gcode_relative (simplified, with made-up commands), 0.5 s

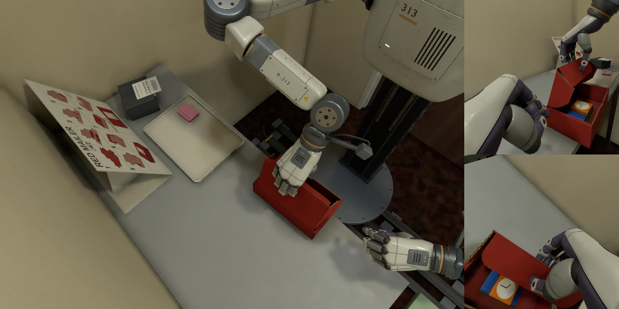R 476 -4 987, -5 -1 -100, 100 8 -5, 24, tips 16 27 124, 21 66 125, 4 67 124, -13 65 121, -28 65 110. L 433 190 952, -2 -72 -69, -78 44 -44, 0, tips 21 -44 80, 17 -48 125, 6 -43 74, -10 -40 66, -23 -39 60. Base. Camera 760 143 1725, -27 -39 -88, -74 67 -8

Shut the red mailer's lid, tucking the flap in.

T1 G91 G1 X-30.3 Y-1.6 Z-20.5 A1.9 B-18.8 C-0.2 S22.0
T1 M100 (thumb) -0.4 -2.5 0.5
T1 M100 (index) -0.8 0.9 0.9
T1 M100 (middle) 0.0 0.2 1.1
